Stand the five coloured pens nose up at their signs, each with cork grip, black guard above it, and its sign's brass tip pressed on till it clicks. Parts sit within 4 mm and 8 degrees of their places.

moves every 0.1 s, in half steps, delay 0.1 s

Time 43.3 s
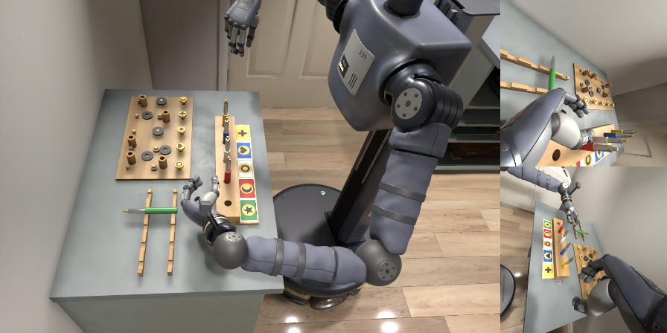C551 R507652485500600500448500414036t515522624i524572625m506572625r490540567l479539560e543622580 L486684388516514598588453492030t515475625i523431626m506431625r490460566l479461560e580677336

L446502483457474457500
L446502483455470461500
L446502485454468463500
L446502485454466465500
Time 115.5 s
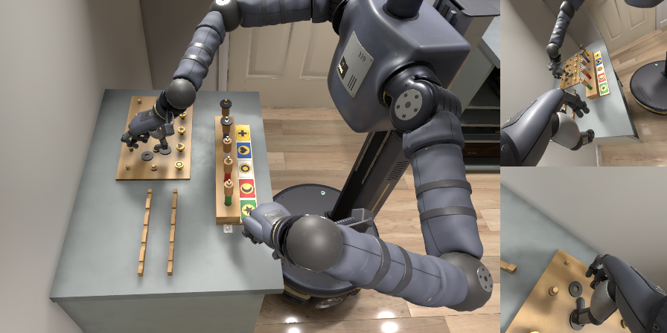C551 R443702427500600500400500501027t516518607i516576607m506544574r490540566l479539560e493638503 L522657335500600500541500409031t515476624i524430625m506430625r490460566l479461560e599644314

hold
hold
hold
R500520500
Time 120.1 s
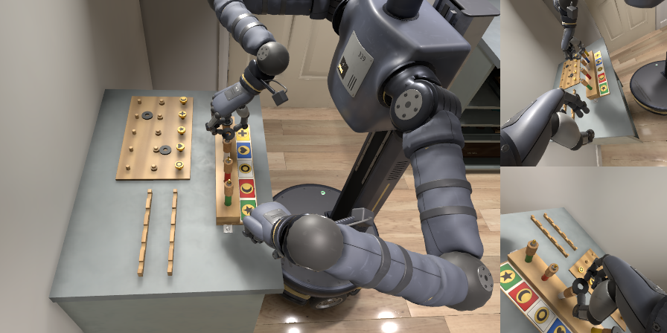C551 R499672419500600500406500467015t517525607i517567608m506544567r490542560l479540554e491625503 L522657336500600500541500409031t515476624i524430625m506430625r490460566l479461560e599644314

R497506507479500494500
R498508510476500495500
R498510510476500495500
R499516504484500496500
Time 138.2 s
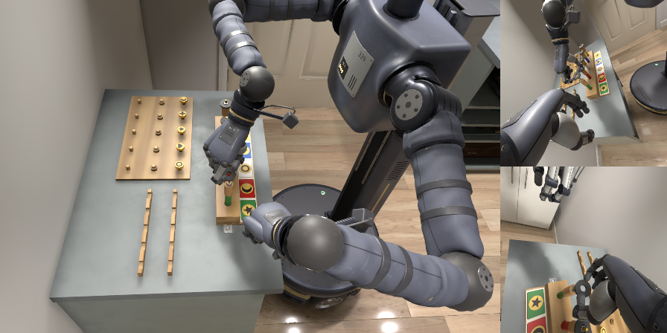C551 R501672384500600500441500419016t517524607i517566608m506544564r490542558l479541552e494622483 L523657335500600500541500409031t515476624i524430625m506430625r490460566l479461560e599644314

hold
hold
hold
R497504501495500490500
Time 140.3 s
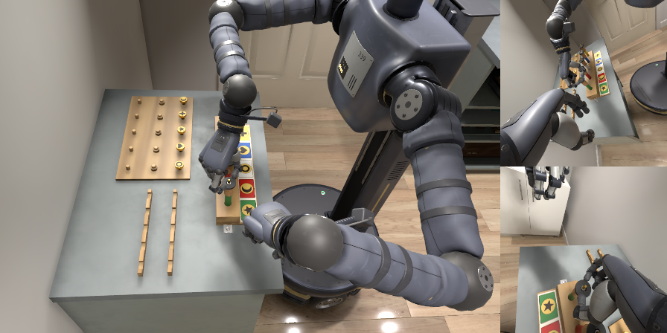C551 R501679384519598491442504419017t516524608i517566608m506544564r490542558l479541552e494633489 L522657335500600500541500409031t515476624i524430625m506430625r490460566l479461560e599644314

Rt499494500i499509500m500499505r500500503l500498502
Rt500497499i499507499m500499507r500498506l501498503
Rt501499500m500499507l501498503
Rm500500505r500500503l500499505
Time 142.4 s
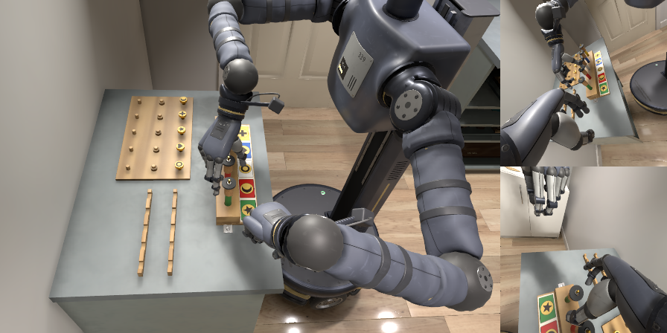C551 R501670384519598491442504419081t516494624i521602625m505578624r490540566l479539560e493626488 L522657335500600500541500409031t515476624i524430625m506430625r490460566l479461560e599644314

hold
Ri502501500
hold
R493500512502502501500t499507501i500487501m500492499
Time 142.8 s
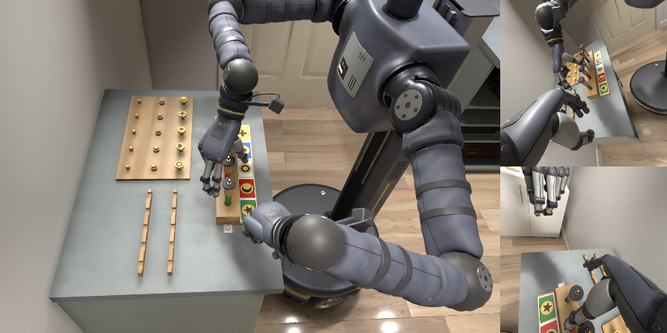C551 R501670384519598491442504419096t516488623i523606624m506606626r490540566l479539560e493626488 L522657335500600500541500409031t515476624i524430625m506430625r490460566l479461560e599644314

R482500534503508503500t500516501i500485501m500488499
R468498560502514505500t500515501i500487500m500488500
R455498583504518506500t500512500i500489500m500487501
R448500596506520507500t500512500i500488500m500487500e496490582
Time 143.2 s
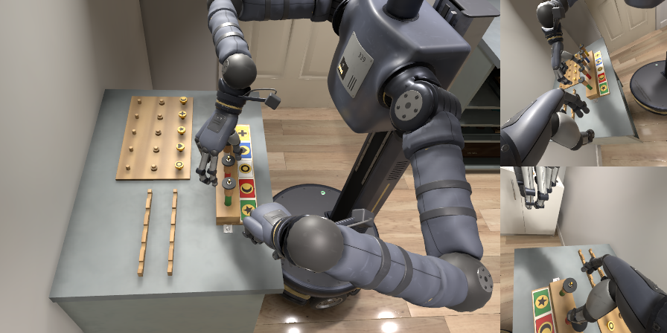C551 R497670391516598491437503423076t515502625i523591625m506595625r490540566l479539560e492626495 L522657335500600500541500409031t515476624i524430625m506430625r490460566l479461560e599644314

R447502597506522507500t500513500i500488500m500488500e500488582
R450508594507522505500t500512500i500490500m500488500e505494581
R451518593507520505500t500503500i500495500m500495500e509502576
R452532591506520507500t500502500i500497500m500495500e513508572
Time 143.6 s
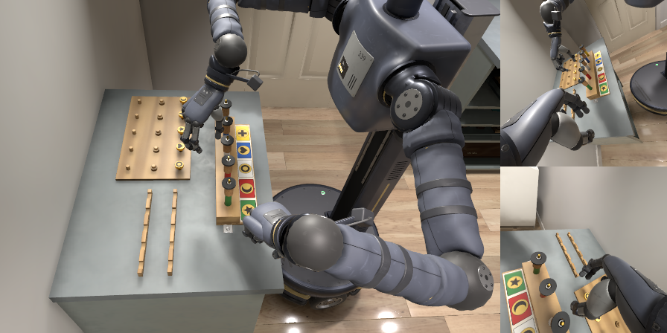C551 R485670412510599493425503434047t515516625i523577625m506580625r490540566l479539560e492624513 L522657336500600500541500409031t515476624i524430625m506430625r490460566l479461560e599644314

R453544587506520507500t500499500m500499500e515512566
R455550583506518507500t500505499i500497499m500497499r500501498l500501499
R455554583506518507500t500501500i500499500m500499500r500501500l500501500
R455556581507518505500t500505500i500497500m500497500r500500499l500500499
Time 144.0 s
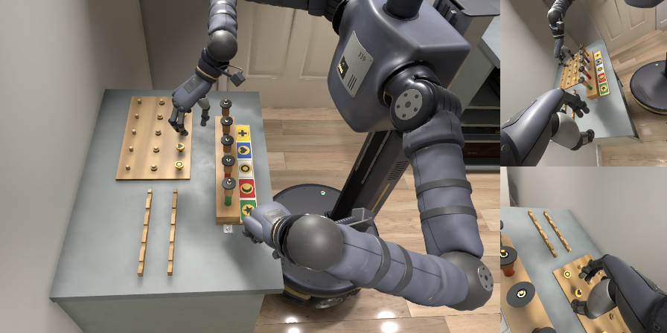C551 R475680432505600496416502446041t515518624i523574625m506575625r490540566l479539559e495627529 L522657336500600500541500409031t515476624i524430625m506430625r490460566l479461560e599644314

R459562578505518504500t500499500i500501500m500501500r500500501l500500501
R467562562502514505500t499500500i500501500m500499500
R478560539503508503500t500499500r500500501e511522515
R489544517504504501500m500499500e503510503
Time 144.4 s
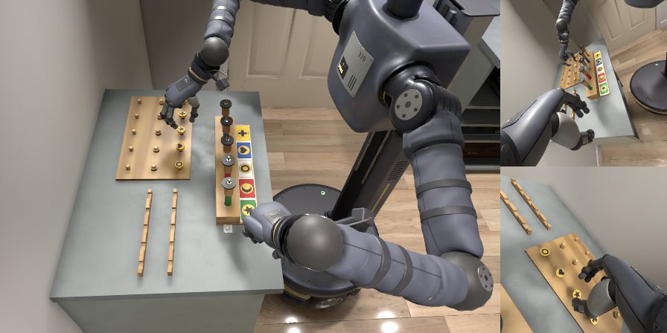C551 R466693449501600499410500457039t515520624i523573625m506574625r490541566l479539559e500634539 L522657336500600500541500409031t515476624i524430625m506430625r490460566l479461560e599644314

R497520503
hold
hold
hold
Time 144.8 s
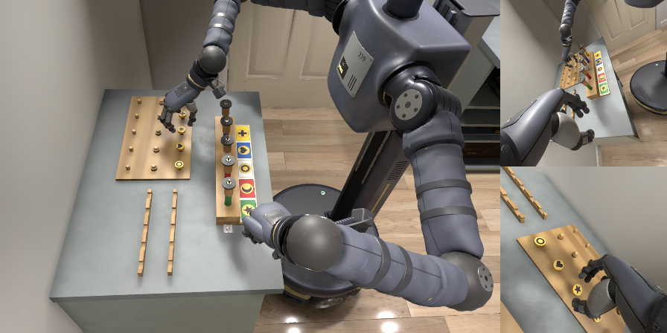C551 R464699451500600501409500459039t515520624i523573625m506573625r490540566l479539560e501635540 L522657335500600500541500409031t515476624i524430625m506430625r490460566l479461560e599644314

hold
R500512500498500499500t500504500i500497500m500496500
R502524501t500512500i500489500m500489500
R502520501t500504500i500498500m500499500l500500499
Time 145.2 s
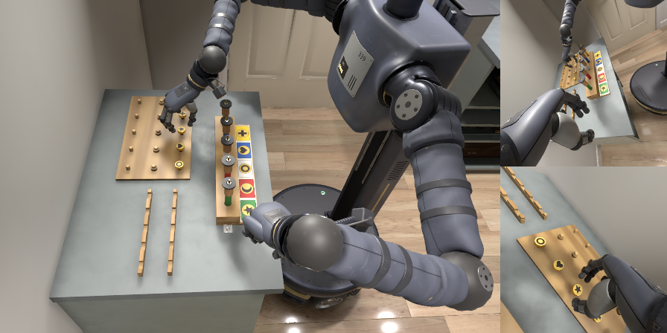C551 R464700451500600500409500459037t515521624i523573625m506573625r490540566l479539560e501636540 L522657335500600500541500409031t515476624i524430625m506430625r490460566l479461560e599644314

Rt500501500i500498500m500498500l501500500
Rt500500499i500499500m500499500
Rt500508498i500494499m500494499r500500499l500500499
Rt500503500i500497500m500497500r500499500l500499500
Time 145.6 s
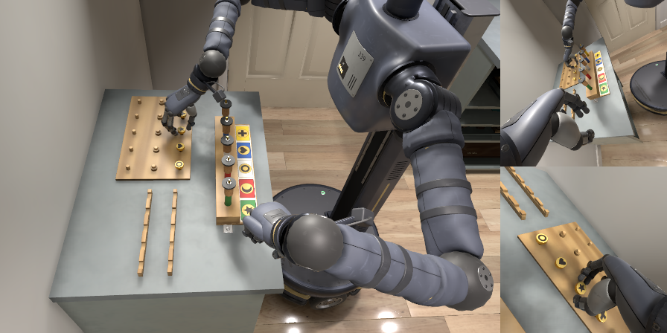C551 R464702451500600500409500459026t515526624i524568625m506567625r490540566l479539560e501637540 L522657336500600500541500409031t515476624i524430625m506430625r490460566l479461560e599644314

Rt500502501i500497500m500497500r500499500l500500501
Rt500501500i500499500m500499500l501500500
Rt501508498i499497499m500496499r500501498l500501498
Rt501515495i499494498m500494497r500500497l501500497
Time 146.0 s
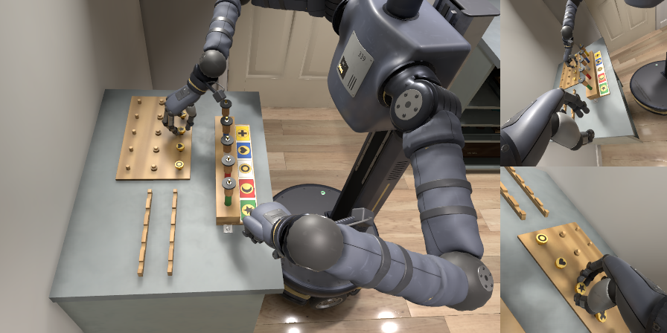C551 R464702451500600500409500459020t515529624i524564625m506564625r490540566l479539560e501637540 L522657336500600500541500409031t515476624i524430625m506430625r490460566l479461560e599644314

R500496500m500493497r500500497
R500476500t501515496i499492498m500491497r500500497l501500497
R502452494t501514496r500500497
R513432477r500500497l500500498
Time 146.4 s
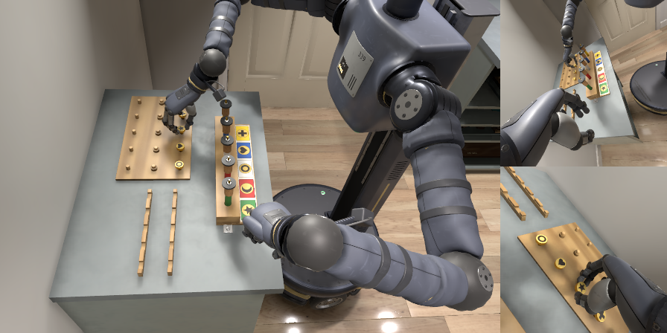C551 R464700451500600500409500459017t515532623i523563625m507563625r490540563l479539556e501636540 L522657336500600500541500409031t515476624i524430625m506430625r490460566l479461560e599644314

R525424458m499492497r500500497l500500498
R534430440e475464449
R542440426r500501498l500501498
R543446422
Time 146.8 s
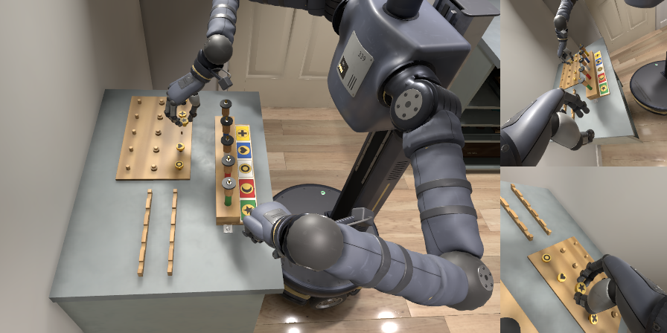C551 R469685442500600500409500459016t515531624i523563625m506563625r491540559l479539554e497630534 L522657336500600499541500409031t515476624i524430625m506430625r490460566l479461560e599644314

R542448424
R542446424r499501498l500501499
R543448422e486468415
R545456419e492468409
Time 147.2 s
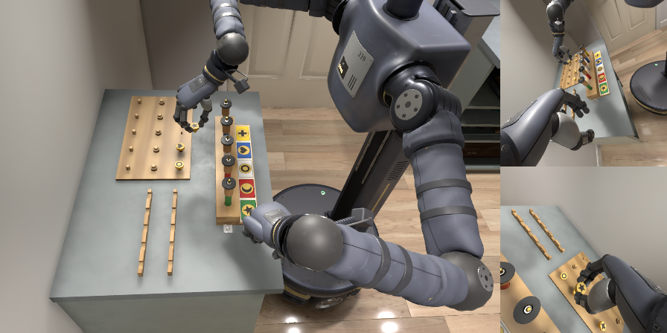C551 R479673425500600500409500459016t515531624i523563625m506563625r490541558l479541552e492625517 L522657336500600499541500409031t515476624i524430625m506430625r490460566l479461560e599644314

R545466417502500501500r500502499l500501499
R549482414
R547494411
R547502411
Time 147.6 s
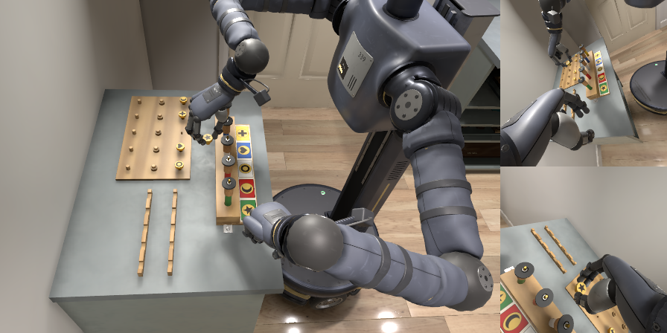C551 R489666407500600501409500459016t515531624i523563625m506563625r490542556l478542551e492620496 L522657335500600499541500409031t515476624i524430625m506430625r490460566l479461560e599644314

R548506416e522496410
R542512431
R530514451
R516510476
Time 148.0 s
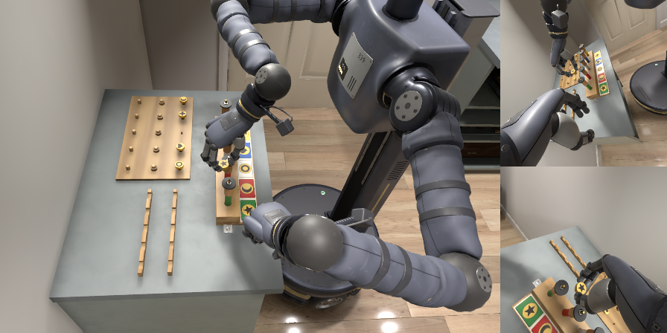C551 R499667388500600501409500459016t515531624i523563625m506563625r490543556l478542551e496620476 L523657335500600500541500409031t515476624i524430625m506430625r490460566l479461560e598645314

hold
hold
R499498502
hold
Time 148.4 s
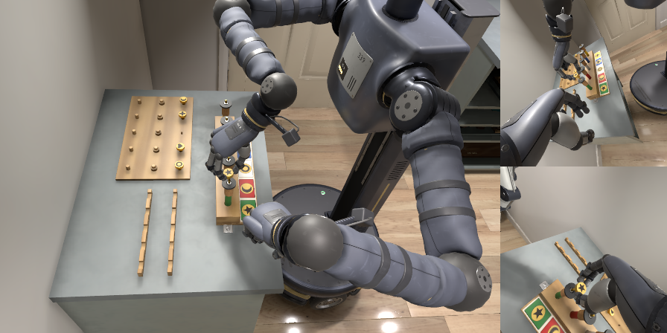C551 R501668385500600501409500459016t515531624i523563625m506563625r490543556l478542551e498621472 L522657336500600500541500409031t515476624i524430625m506430625r490460566l479461560e598644314

hold
R501500496
R505500493497500501500
R505500493
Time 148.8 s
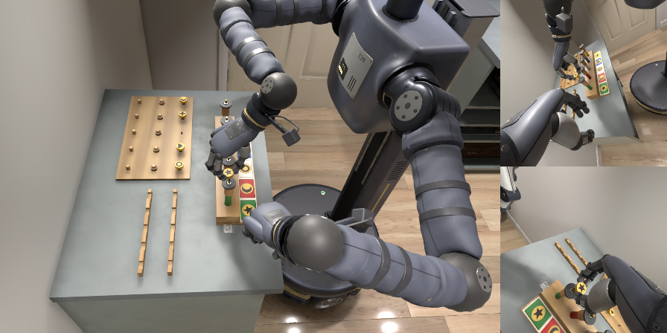C551 R501668385500600501409500459016t515531624i523563625m506563625r490543556l478542551e498621472 L522657335500600500541500409031t515476624i524430625m506430625r490460566l479461560e598644314

R503502497
R502504501
R499506502
R499506502
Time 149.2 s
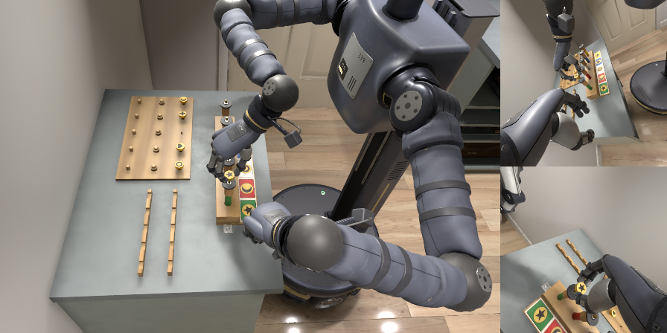C551 R502669384499600500409499459016t515531624i523563625m506563625r490543556l478542551e498621471 L522657335500600500541500409031t515476624i524430625m506430625r490460566l479461560e598644314

R500506500
hold
hold
hold
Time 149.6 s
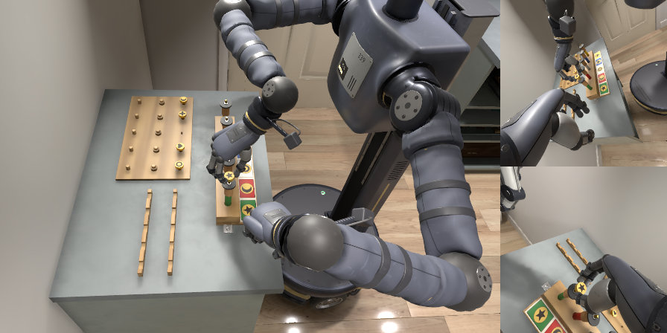C551 R502670384499600499409499459016t515531624i523563625m506563625r490543556l478542551e498622471 L523657336500600500541500409031t515476624i524430625m506430625r490460566l479461560e598644314

R499506502500496500500t501524491i499489497m500488495
R501510503500494500500t503532485i498485494m499484492
R501514503500494500500t503532485i498485494
R501518503500494500500t503533485i497484494m499482492
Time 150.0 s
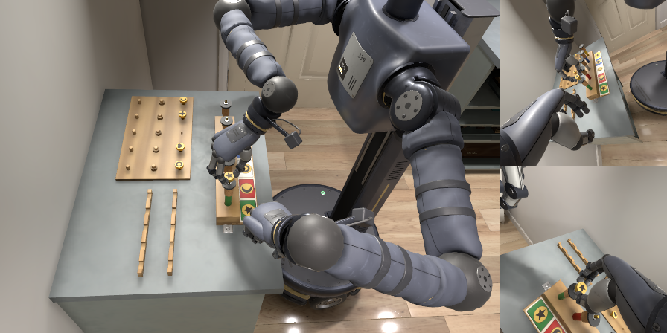C551 R502670384499600499410499457014t515533623i524562625m505563625r490543556l478542551e498622472 L523657336500600500541500409031t515476624i524430625m506430625r490460566l479461560e598644314

R499518502t503532485
R499518502
R499518502503500499500
hold
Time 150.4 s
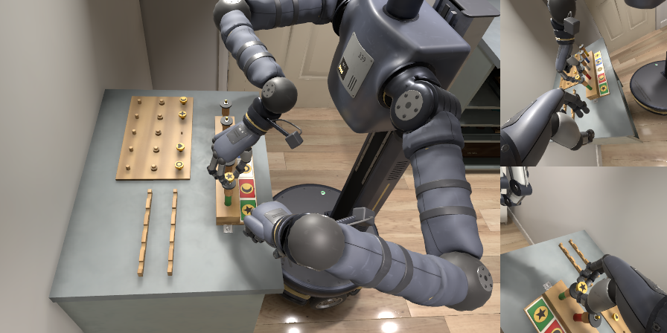C551 R502671384499600498411498455014t515534623i524562625m504562625r490543556l478542551e497623473 L523657336500600499541500409031t515476624i524430625m506430625r490460566l479461560e599644314

hold
R497510501t502526490i498486496m502485494
R497504501t501522492i498489497m502487495
R497504501t500519494m502488496
Rt500517494i498490497m500489496
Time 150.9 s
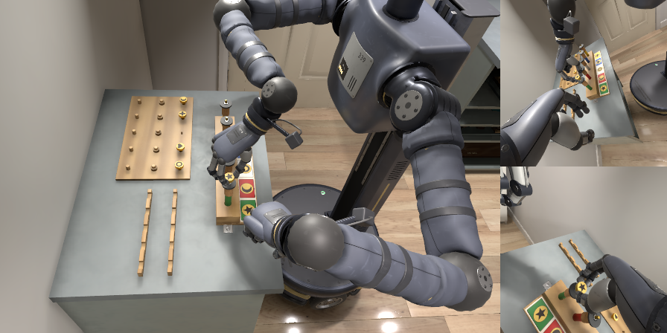C551 R502671384499600499411499455015t515533623i524562625m505563625r490543556l478542551e498623473 L523657336500600500541500409031t515476624i524430625m506430625r490460566l479461560e599645314

Rt500516494i499491497m500490496
Rt500516495i499493498m500491497
Rt500512496i499495498m500493497
Rt500504499i499498499m500498499
Rt500499500i500501500m500501500
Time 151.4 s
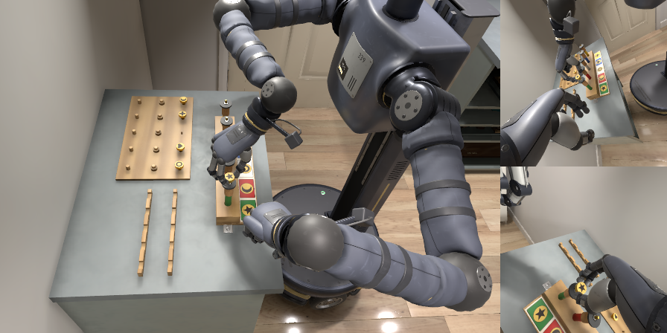C551 R502671384499600499411499455016t515531624i524562625m506563625r490543556l478542551e498623473 L523657336500600500541500409031t515476624i524430625m506430625r490460566l479461560e598644314

Rt500498500i500502500m500502500
Rt500497500i500503500m500503500
Rt500496500i500504500m500504500
R500500500t500495500i500505500m500505500r500500503l501498502
Rr500499504l501497504
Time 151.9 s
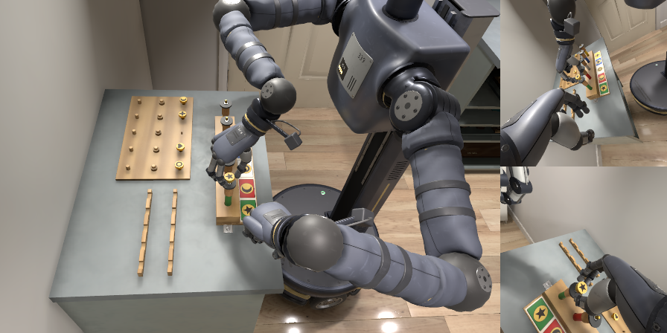C551 R502672384499600500411499455023t515528624i524566625m506566625r490543556l478542551e498623473 L522657335500600500541500409031t515476624i524430625m506430625r490460566l479461560e598645314

Rr500498507l500499504
Rr500499504l500499503
R500498500r500501503
R500490500499500504500r500500502l500500502
